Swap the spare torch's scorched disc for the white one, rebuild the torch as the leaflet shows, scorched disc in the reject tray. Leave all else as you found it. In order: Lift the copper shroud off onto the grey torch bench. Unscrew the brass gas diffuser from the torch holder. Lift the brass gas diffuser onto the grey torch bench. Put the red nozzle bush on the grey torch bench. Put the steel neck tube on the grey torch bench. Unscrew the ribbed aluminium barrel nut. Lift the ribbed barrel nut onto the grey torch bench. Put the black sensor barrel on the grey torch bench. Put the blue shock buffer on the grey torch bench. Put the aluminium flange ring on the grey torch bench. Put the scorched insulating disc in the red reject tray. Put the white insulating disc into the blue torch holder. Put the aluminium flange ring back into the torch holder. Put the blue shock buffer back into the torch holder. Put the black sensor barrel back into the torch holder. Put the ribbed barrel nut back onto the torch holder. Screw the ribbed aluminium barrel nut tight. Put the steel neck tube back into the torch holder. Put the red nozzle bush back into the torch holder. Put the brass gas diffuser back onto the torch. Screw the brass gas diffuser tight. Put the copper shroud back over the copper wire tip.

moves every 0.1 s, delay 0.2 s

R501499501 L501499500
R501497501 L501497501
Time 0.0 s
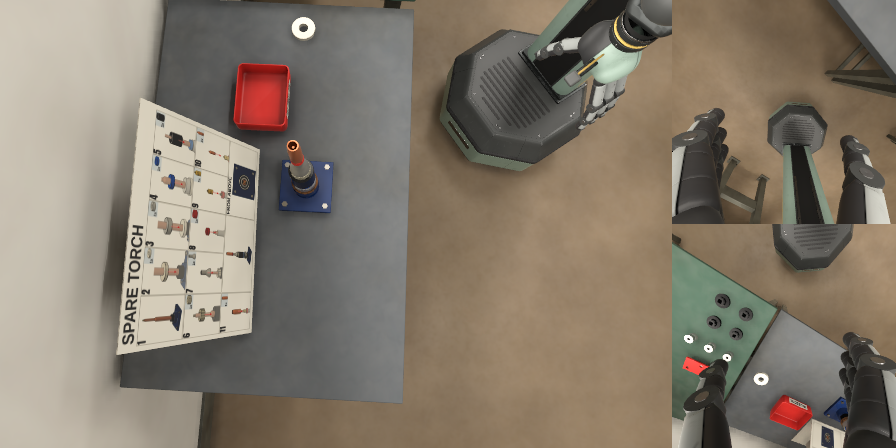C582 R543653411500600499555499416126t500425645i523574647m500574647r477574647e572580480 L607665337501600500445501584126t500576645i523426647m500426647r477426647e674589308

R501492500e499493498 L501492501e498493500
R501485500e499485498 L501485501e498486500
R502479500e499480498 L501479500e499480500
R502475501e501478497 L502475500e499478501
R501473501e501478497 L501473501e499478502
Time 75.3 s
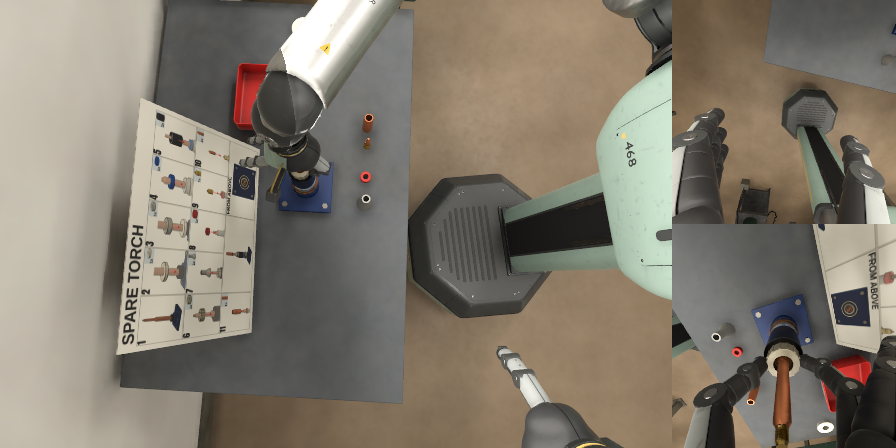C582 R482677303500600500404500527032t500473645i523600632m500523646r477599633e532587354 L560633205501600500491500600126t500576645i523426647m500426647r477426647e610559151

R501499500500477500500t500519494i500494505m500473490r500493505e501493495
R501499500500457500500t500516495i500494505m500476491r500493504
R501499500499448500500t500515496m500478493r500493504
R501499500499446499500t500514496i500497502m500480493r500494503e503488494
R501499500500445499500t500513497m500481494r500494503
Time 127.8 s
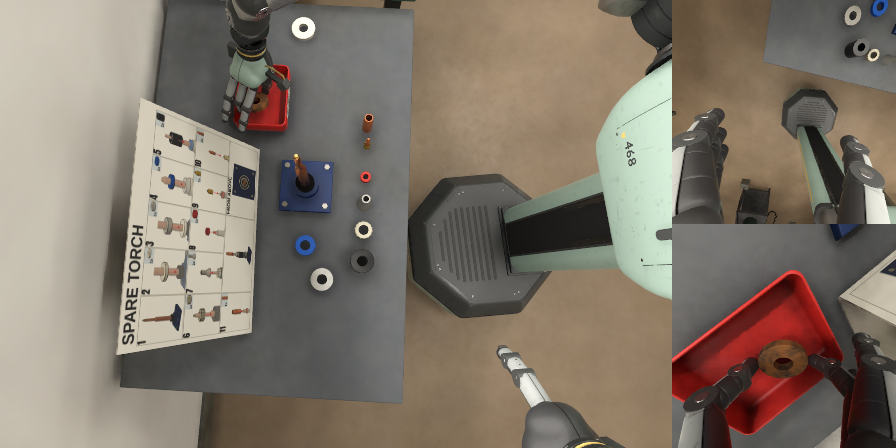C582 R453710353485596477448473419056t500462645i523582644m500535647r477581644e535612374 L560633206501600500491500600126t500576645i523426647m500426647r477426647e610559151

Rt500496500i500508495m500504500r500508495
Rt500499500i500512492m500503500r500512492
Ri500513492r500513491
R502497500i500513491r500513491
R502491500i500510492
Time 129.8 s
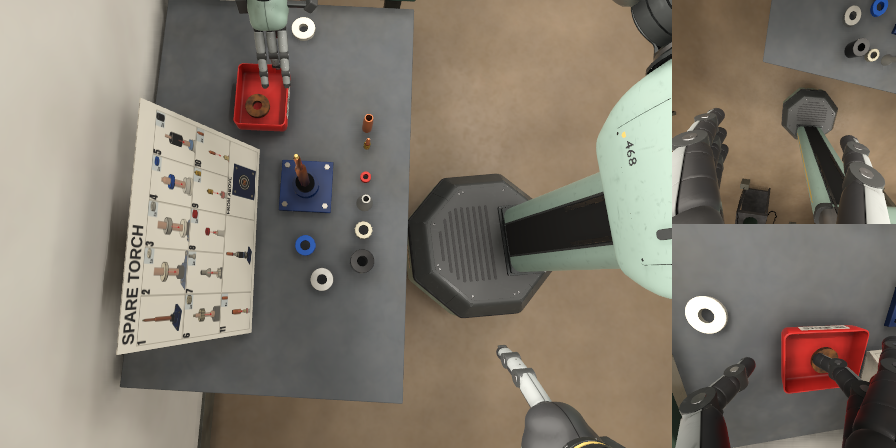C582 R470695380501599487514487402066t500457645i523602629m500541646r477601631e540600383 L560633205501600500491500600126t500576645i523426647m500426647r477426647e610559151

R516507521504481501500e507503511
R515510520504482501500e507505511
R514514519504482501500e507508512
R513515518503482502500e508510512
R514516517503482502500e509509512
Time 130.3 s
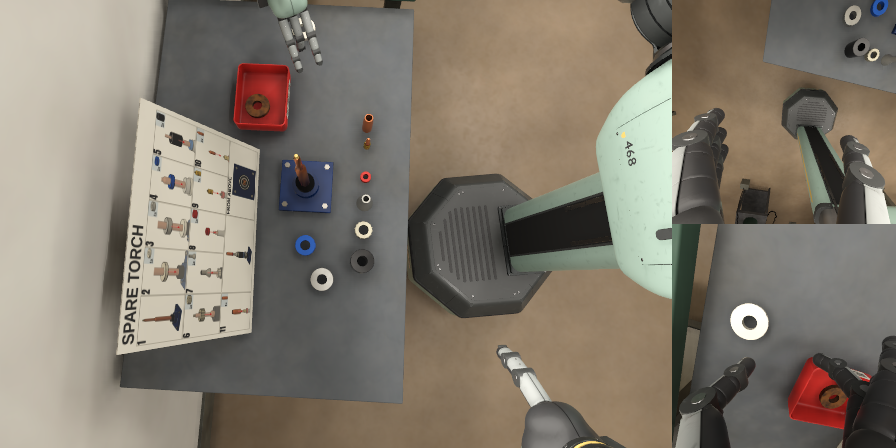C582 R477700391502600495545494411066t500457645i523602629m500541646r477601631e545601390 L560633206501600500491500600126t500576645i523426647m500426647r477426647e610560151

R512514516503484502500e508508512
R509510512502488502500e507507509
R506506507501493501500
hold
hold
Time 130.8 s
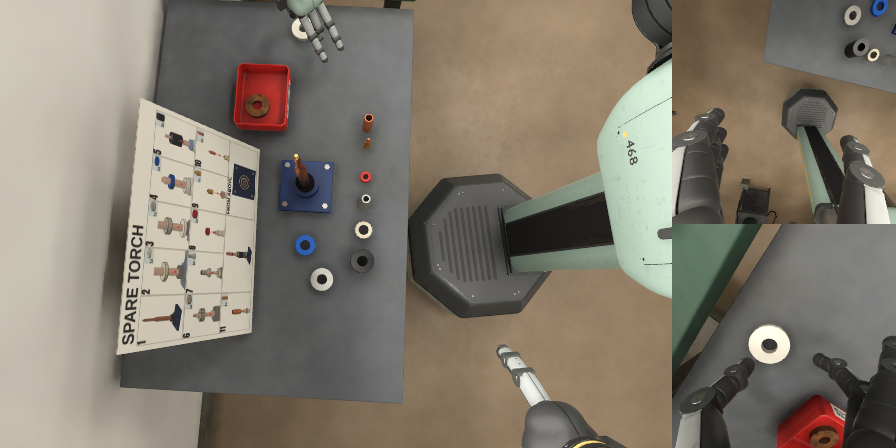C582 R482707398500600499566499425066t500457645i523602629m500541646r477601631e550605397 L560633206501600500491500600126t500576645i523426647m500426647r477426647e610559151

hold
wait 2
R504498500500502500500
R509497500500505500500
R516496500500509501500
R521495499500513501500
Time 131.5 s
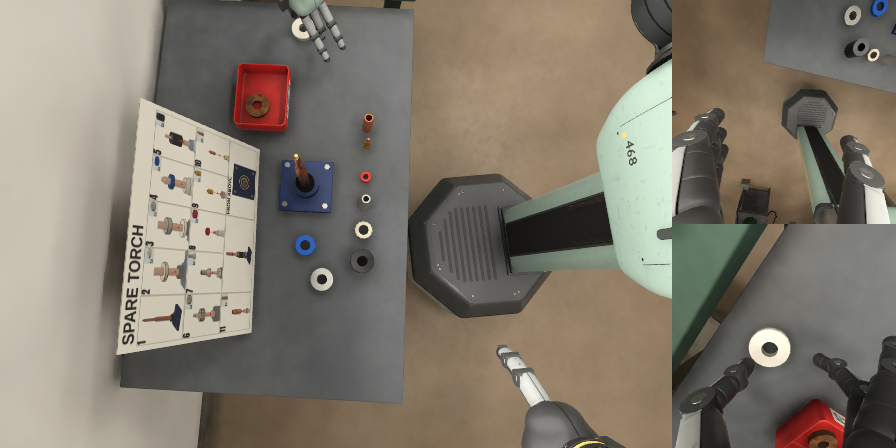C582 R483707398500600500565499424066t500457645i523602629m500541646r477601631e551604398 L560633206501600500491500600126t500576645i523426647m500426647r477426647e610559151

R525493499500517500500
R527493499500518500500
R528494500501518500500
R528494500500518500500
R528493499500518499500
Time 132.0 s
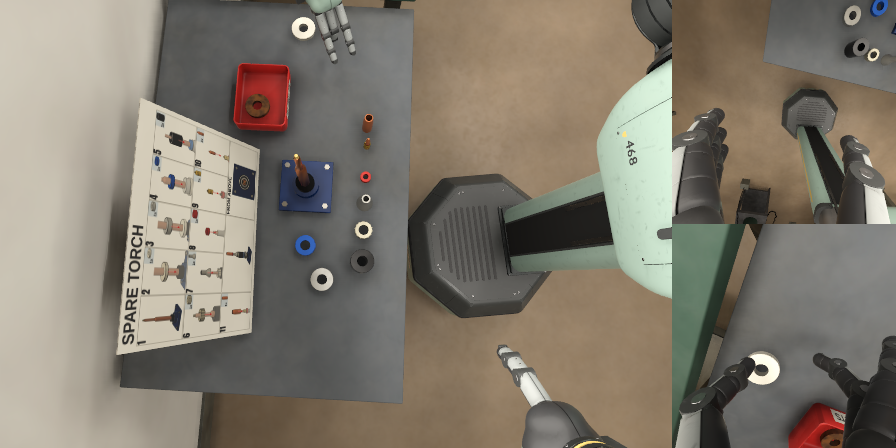C582 R495705398499600500541500409066t500457645i523602629m500541646r477601631e564604409 L560633206501600500491500600126t500576645i523426647m500426647r477426647e610559151

R528493499500517499500
R528494499500517500500
R527494500500518500500
R523495500500518500500
R518496499500518500500
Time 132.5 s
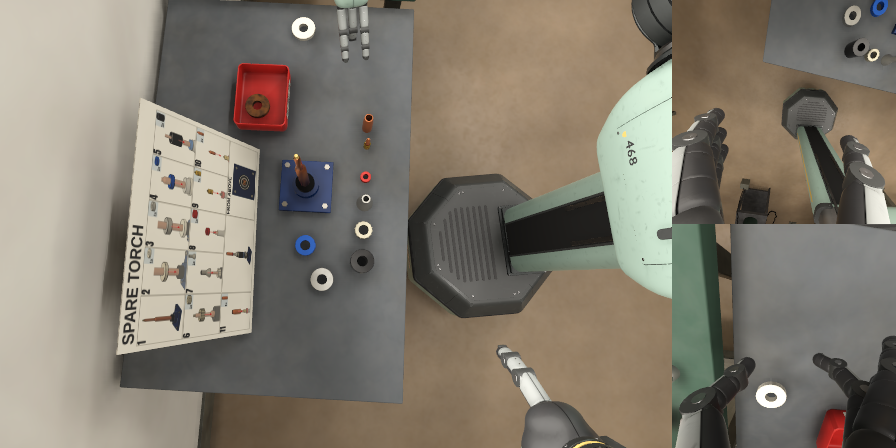C582 R510702398499600500508500400066t500457645i523602629m500541646r477601631e577605418 L560633206501600500491500600126t500576645i523426647m500426647r477426647e610559151

R509497500500518500500
R500499501500517499500
R489501501500518499500e486496494
R481503501500518500500e480496491
R476504502500517500500e476497488
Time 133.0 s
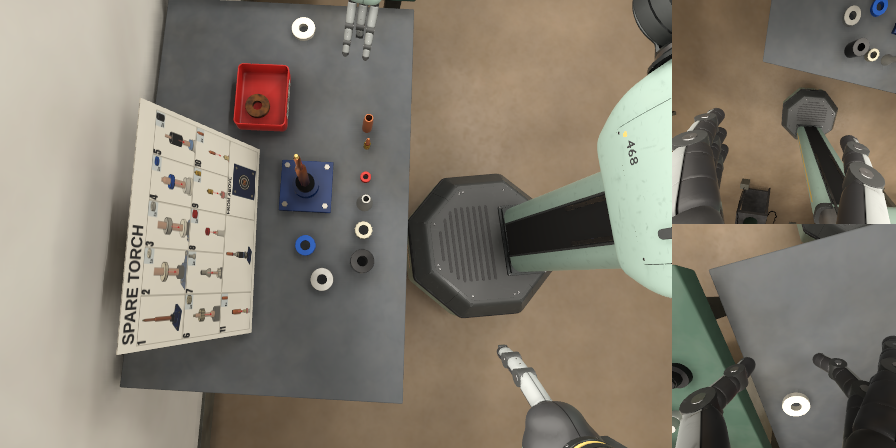C582 R515701399500600500473500404066t500457645i523602629m500541646r477601631e579605418 L560633206501600500491500600126t500576645i523426647m500426647r477426647e610559151

R475504503500517500500
R474503502500518501500
R475504502500518501500
R475504502501517500500
R474504502501517500500
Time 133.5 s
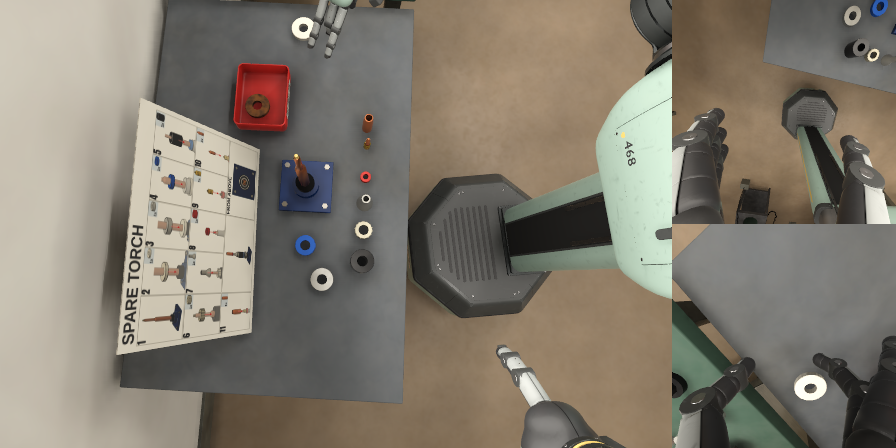C582 R501703400500600500442500419066t500457645i523602629m500541646r477601631e567605412 L560633206501600500491500600126t500576645i523426647m500426647r477426647e610559151

R474504502500518500500
R475504502500518501500
R476504502501516501500
R479503502501515500500
R485502501500511500500
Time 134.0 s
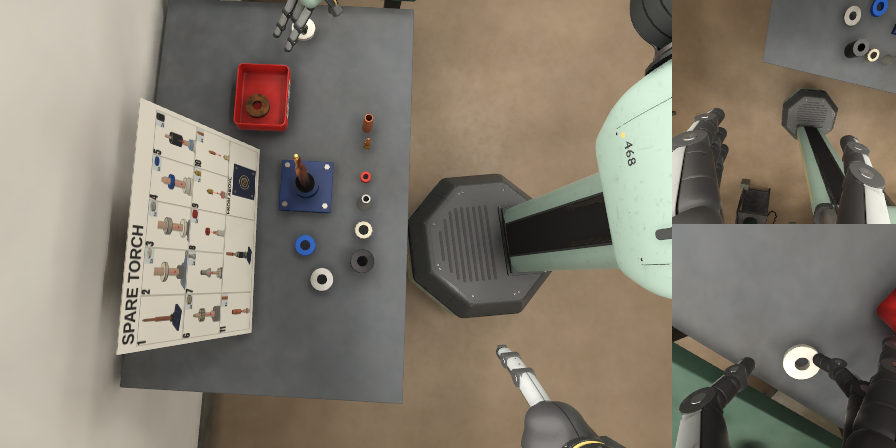C582 R486706402500600500418500442066t500457645i523602629m500541646r477601631e553608401 L560633206501600500491500600126t500576645i523426647m500426647r477426647e610560151

R490500500500507501500
hold
R500499500
hold
hold
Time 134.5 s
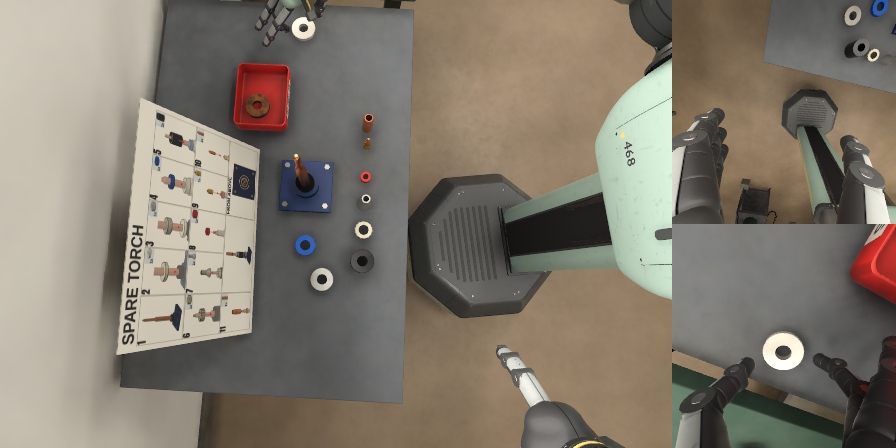C582 R480707402500600500411500455066t500457645i523602629m500541646r477601631e549610396 L560633206501600500491500600126t500576645i523426647m500426647r477426647e610560151

hold
R501506500
R501513500t500502500m500498500r500502498
R501516500t500505500m500495500
R501515500t500508500m500491500
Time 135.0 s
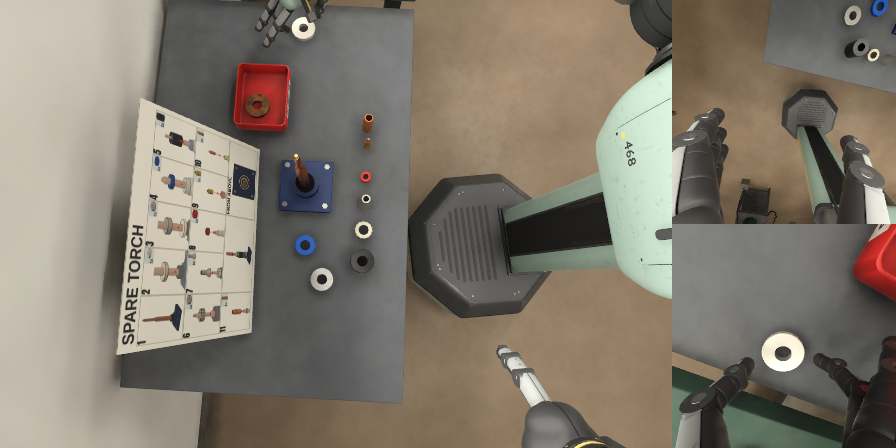C582 R479710402500600500411500455066t500457645i523602629m500541646r477601631e548612395 L560633206501600500491500600126t500576645i523426647m500426647r477426647e610560151

R501508500m500494500
Rt500504499i500499501m500494499r500501499
Rt500506499i500494505m500489499r500499501
Rt500508499m500486498r500495504
Rt500508499i500494505r500493505
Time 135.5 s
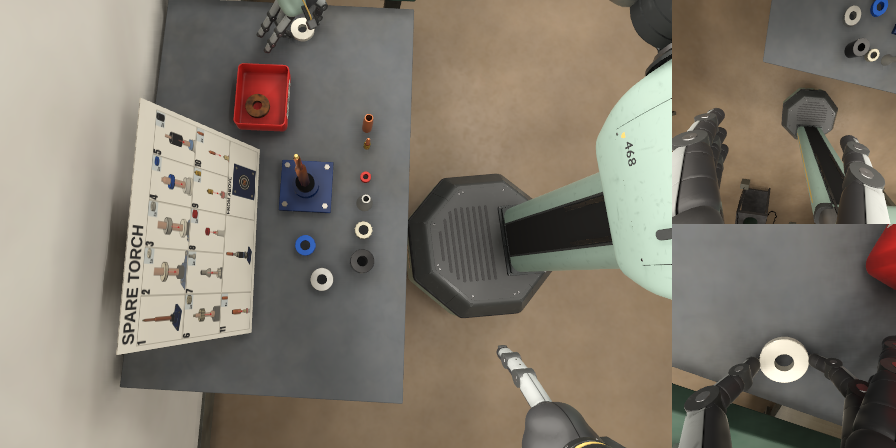C582 R479714402499600500411499455054t500464645i523601630m500535646r477599632e547614394 L560633206501600500491500600126t500576645i523426647m500426647r477426647e610560151

Rt500509499i500494505m500486498r500493505
Ri500494505r500493505
Ri500493505r500493504
Ri500494504r500493504
hold
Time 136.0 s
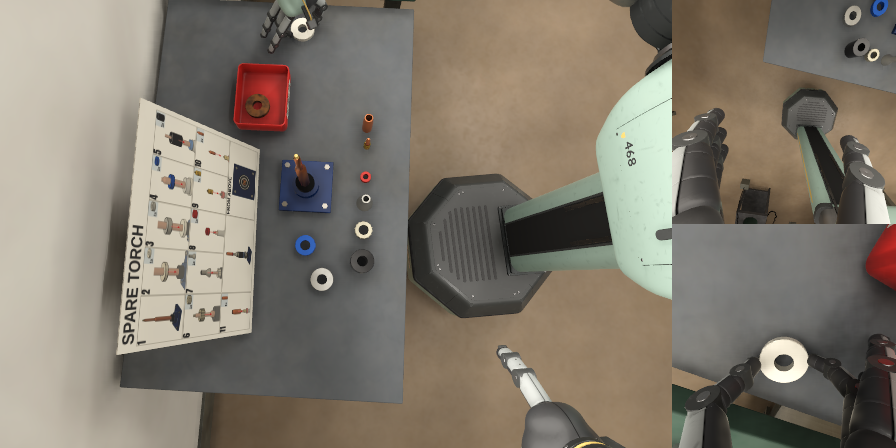C582 R479714402499600500411499455052t500464645i523592638m500534646r477590639e547614394 L560633206501600500491500600126t500576645i523426647m500426647r477426647e610560151

Ri500496502r500494503
R502494500i500496502m500487498r500494503
R502486499t500508499i500496502r500494503
R501473493500498500500t500507499i500496502m500488498r500495502
R502464486500495500500i500495502e502477504
R502462474500492500500i500496502m500489498
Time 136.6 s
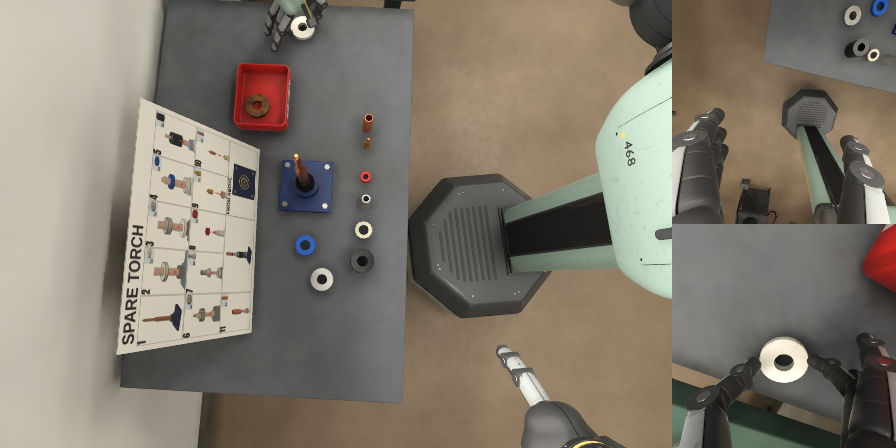C582 R479711402500600500411500455052t500464645i523585642m500534646r477580644e549611395 L560633206501600500491500600126t500576645i523426647m500426647r477426647e610560151

R502465464500489499500i500496502
R502468460501487499500i500497501e497477494
R501469459500487500500e496472491
R502468458500487500500e495474489
R503468459500487499500e494478487
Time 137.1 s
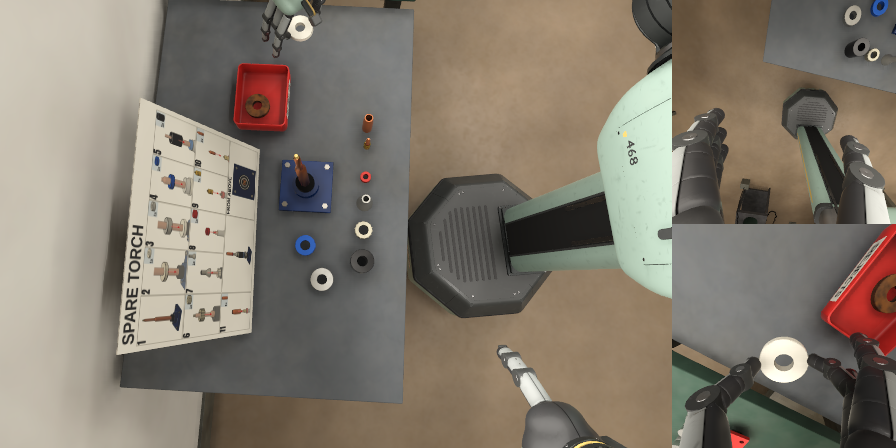C582 R480692385500600500421500438052t500464645i523578645m500534646r477577645e549597395 L560633206501600500491500600126t500576645i523426647m500426647r477426647e610560151

R502469458500487499500e493475483
R502469458500487500500e492476481
R502469459500488500500e493476480
R502469459499487499500e493475477
R502468458499487499500e493475474
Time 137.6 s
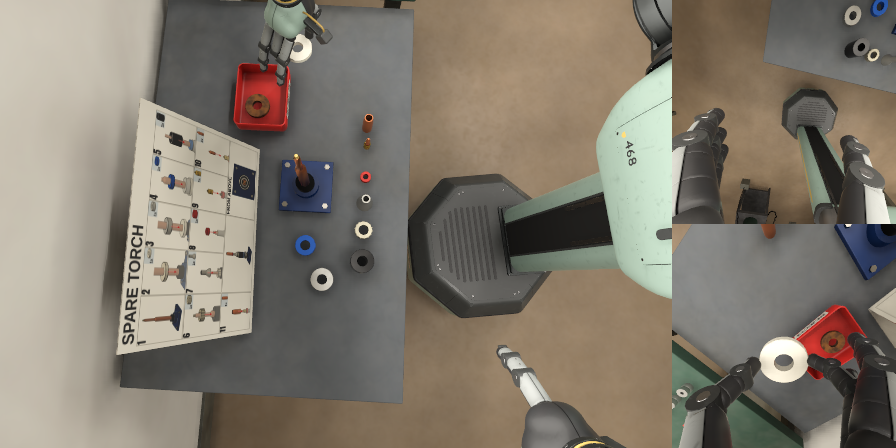C582 R480675362499600501439500421052t500464645i523578645m500534646r477577645e547584387 L560633206501600500491500600126t500576645i523426647m500426647r477426647e610559151

R502470459500487500500e494474472
R502469458500487500500e495475471
R502470458500487500500e495480471
R502474456500487500500e495481467
R502479454500486500500e496480463
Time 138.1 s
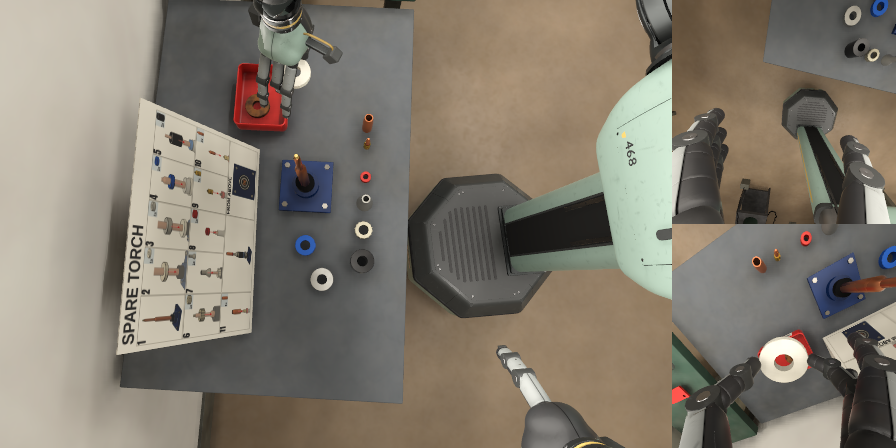C582 R481658339500600500460500408052t500464645i523578645m500534646r477577645e544570373 L560633205501600500491500600126t500576645i523426647m500426647r477426647e610559151

R502485452499486500500e494486462
R502490452499487500500
R502496454500488500500
R502502459500490500500
R502506474499493500500
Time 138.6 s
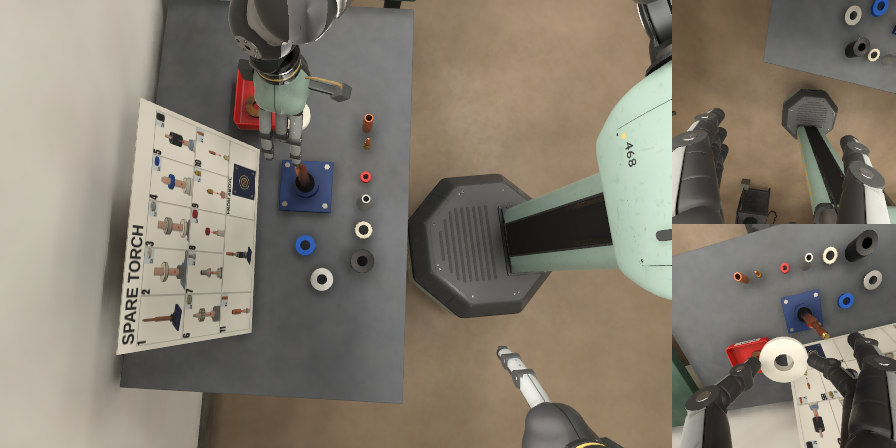C582 R482650313500600500485500401052t500464645i523578645m500534646r477577645e542563354 L560633205501600500491500600126t500576645i523426647m500426647r477426647e610559151

R502508486499496500500
R501505496
hold
hold
hold
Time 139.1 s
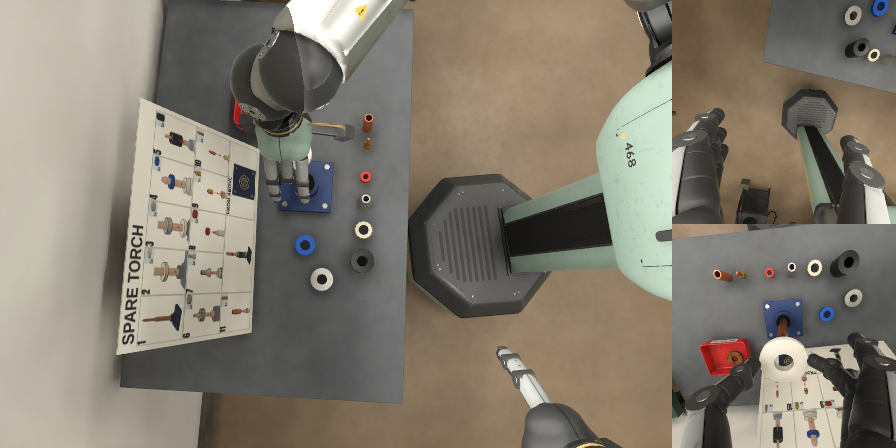C582 R482653302500600500494500400052t500464645i523578645m500534646r477577645e540565348 L560633205501600500491500600126t500576645i523426647m500426647r477426647e610559151

hold
hold
hold
R501499503
hold
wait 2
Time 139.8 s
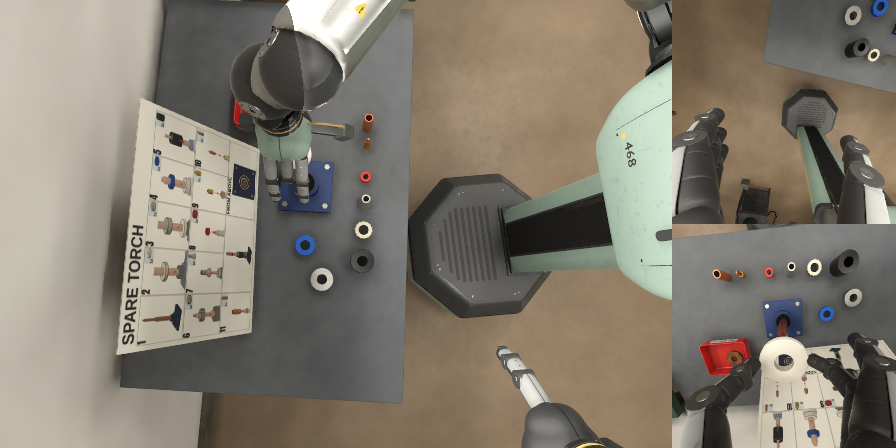C582 R482653302500600500494500400052t500464645i523578645m500534646r477577645e540565349 L560633205501600500491500600126t500576645i523426647m500426647r477426647e610559151

R501505502
R501512502
R502523502
R502532501
R501536501e491517499
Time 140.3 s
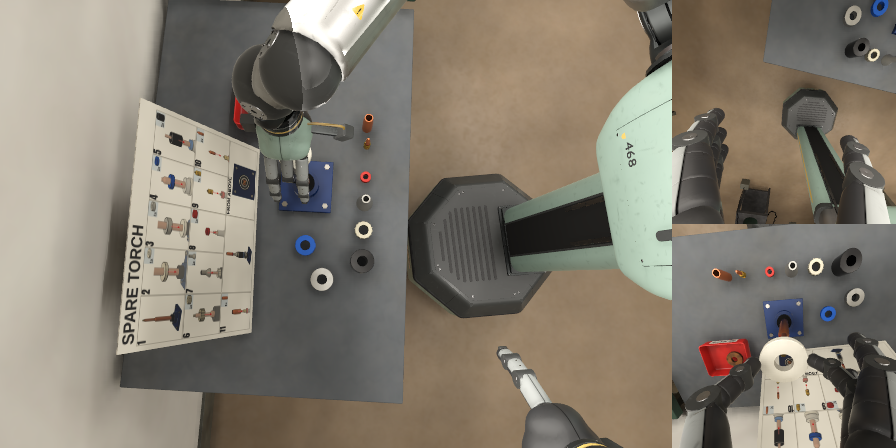C582 R482656302500600500494500400052t500464645i523578645m500534646r477577645e538568350 L560633205501600500491500600126t500576645i523426647m500426647r477426647e610559151

R501533501
R502524501
R502517501
R501512501
R501512501500500501500
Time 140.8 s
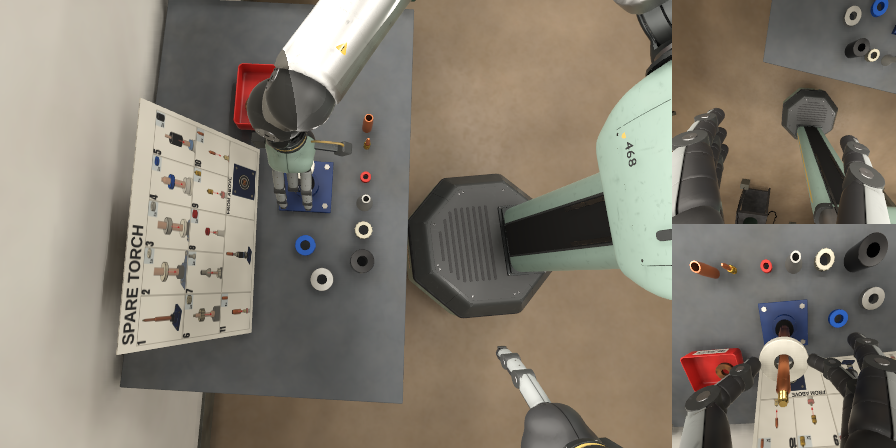C582 R482673303500600500494500400052t500464645i523578645m500534646r477577645e535576350 L560633205501600500491500600126t500576645i523426647m500426647r477426647e610559151

R502508501500499504500
R503505501500499507500
R503502501501500512500
R504501500501500516500
R504500500501500518500
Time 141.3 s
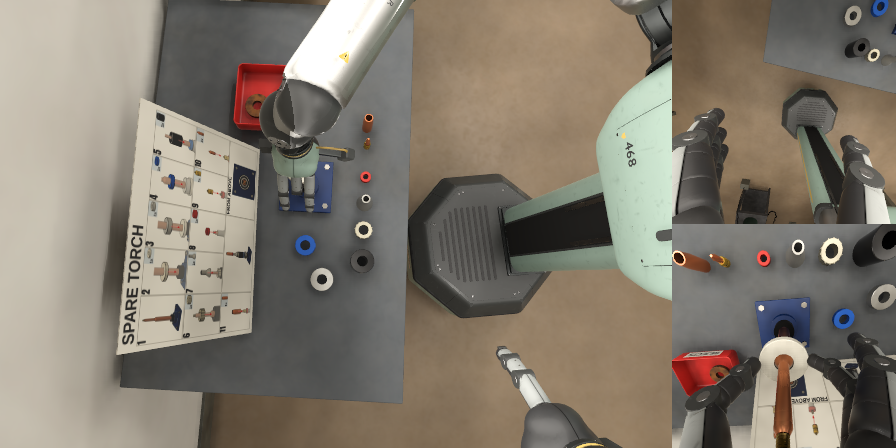C582 R483679303492600501495500400052t500464645i523578645m500534646r477577645e535577354 L560633205501600500491500600126t500576645i523426647m500426647r477426647e610559151

R504502501501500518500
R504507500501500518500e500507509
R504512500501500518500e496515506
R504515500501500516500e495513500
R504519500501499515500
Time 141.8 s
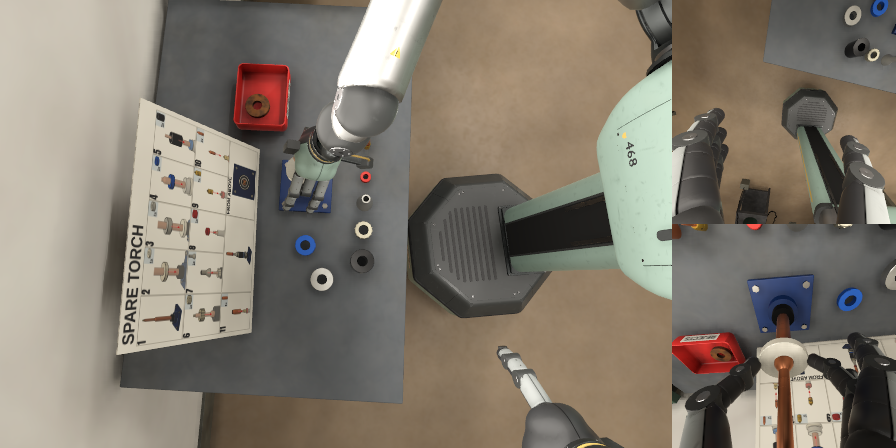C582 R484681302460592503494500400052t500464645i523578645m500534646r477577645e536579360 L560633205501600500491500600126t500576645i523426647m500426647r477426647e610559151

R503527500501499511500
R503533500500500506500e490535498
R502534500e492536502
R502531500e494526497
R502521500
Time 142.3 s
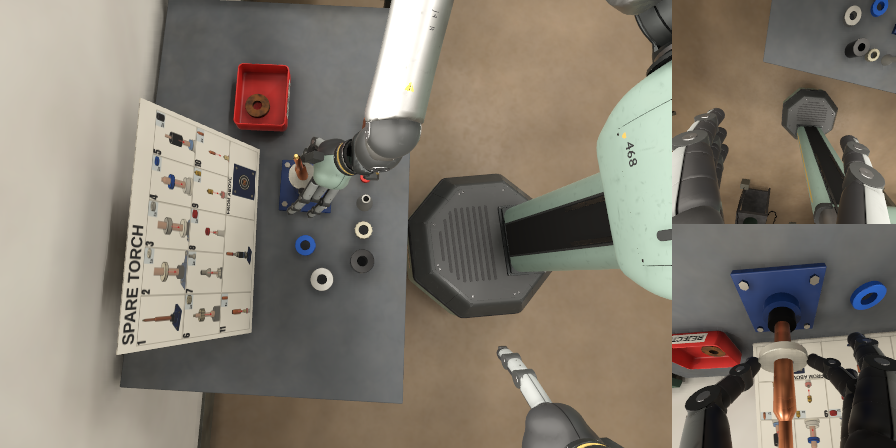C582 R484694302442582504494500400052t500464645i523578645m500533646r477577645e532592359 L560633205501600500491500600126t500576645i523426647m500426647r477426647e610559151

R502511500t500505499m500492499
Rt500502500m500497500
Rt500499500m500501500
hold
R501499501m500501500
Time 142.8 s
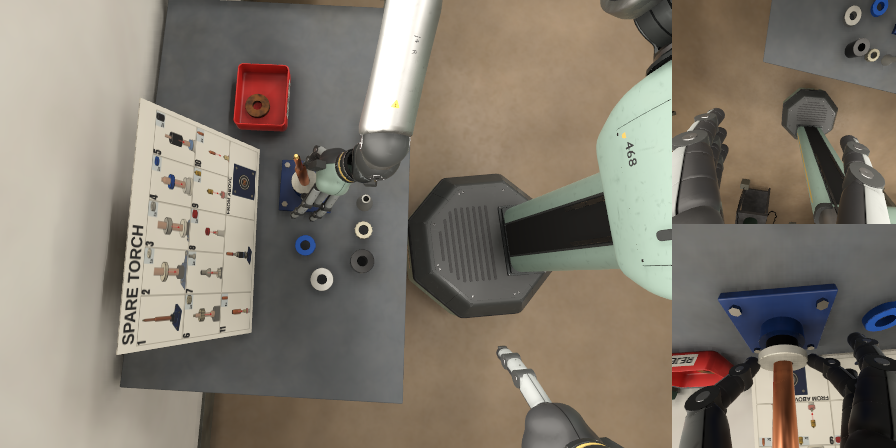C582 R484702302443582503494500400054t500462645i523578645m500534646r477577645e531596357 L560633205501600500491500600126t500576645i523426647m500426647r477426647e610559151

Rt500499500m500501500
Rt500497500m500503500
Rt500493500i500508496m500507500r500508496
Ri500514493m500506500r500514493
Rt500496500i500518490r500518490
Rt500499500i500516490r500516490
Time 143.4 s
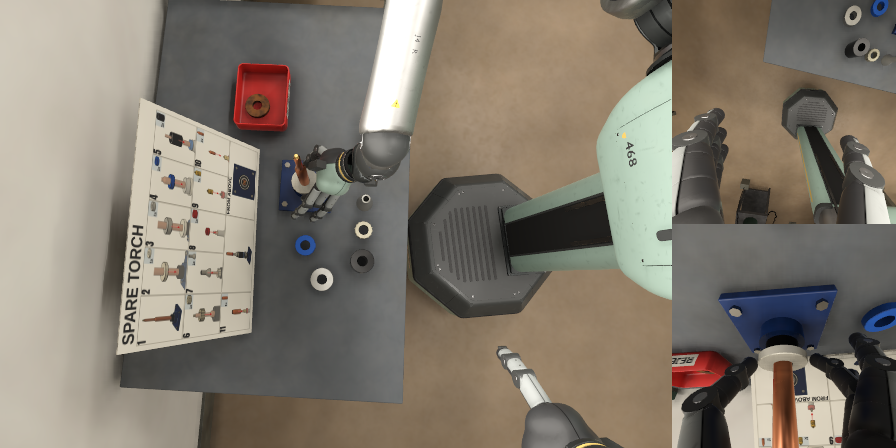C582 R484702302443582503494500400064t500458645i523584642m500540646r477583642e531596358 L560633205501600500491500600126t500576645i523426647m500426647r477426647e610559151

Ri500511492r500512491
hold
R502499501i500504496r500504496
R506497500r500504496
R512494499t500501500m500498500r500503497
